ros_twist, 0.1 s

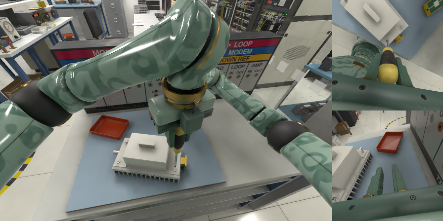R 569 -53 128, -8 88 -46, 100 10 0, 20. L 335 -60 229, -1 0 -100, 29 -96 0, 29. Base. Head -7 44. Camera 161 -10 493, 71 -9 -70, -12 -99 0

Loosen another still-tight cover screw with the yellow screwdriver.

right_twist: {linear: {x: 0.000, y: 0.000, z: 0.000}, angular: {x: 0.00, y: 0.00, z: 0.00}}
right_gripper: {position: 0.020}
left_twist: {linear: {x: -0.003, y: 0.000, z: 0.004}, angular: {x: -0.01, y: 0.01, z: -0.05}}
left_gripper: {position: 0.000}
cmd_vel: {linear: {x: 0.000, y: 0.000}, angular: {z: 0.00}}
head: {pan: 0.00, tilt: 0.00}
